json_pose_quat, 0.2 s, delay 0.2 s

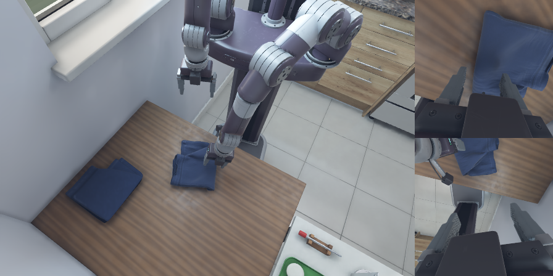R 280 -180 321, 0 0 -100, 21 -98 0, 94. L 401 -65 56, 5 -18 -98, 24 -95 19, 63. Base. Camera 807 15 957, -49 -14 -86, -32 95 3
{"right": {"position": [0.280, -0.180, 0.321], "rotation": [0.000, -0.994, -0.107, 0.002], "gripper": 0.094}, "left": {"position": [0.401, -0.065, 0.056], "rotation": [0.094, 0.988, 0.122, 0.013], "gripper": 0.063}, "base": [0.000, 0.000, 0.000]}

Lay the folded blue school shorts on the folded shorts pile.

{"left": {"position": [0.401, -0.063, 0.040]}}
